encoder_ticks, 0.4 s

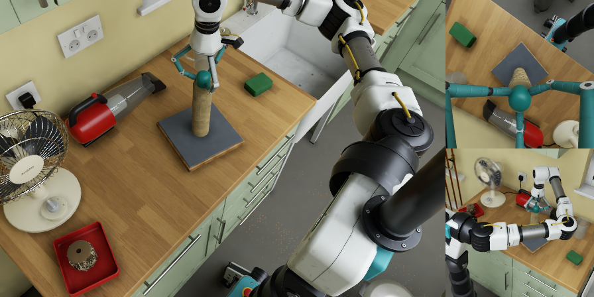R joints 87 52 -75 95 -91 103 132, 517 -233 242, 0 0 -100, 0 100 0, 35, tips 0 -24 166, 20 12 166, -21 12 166. Torso joints 481. Camera 82 339 995, 28 -48 -83, -78 -61 9
3041,2642,1197,3130,1013,3220,3554,35,0,-24,166,20,12,166,-21,12,166,481

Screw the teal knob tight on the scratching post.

3034,2639,1205,3126,1009,3225,3966,20,0,-13,161,7,6,160,-9,4,161,481
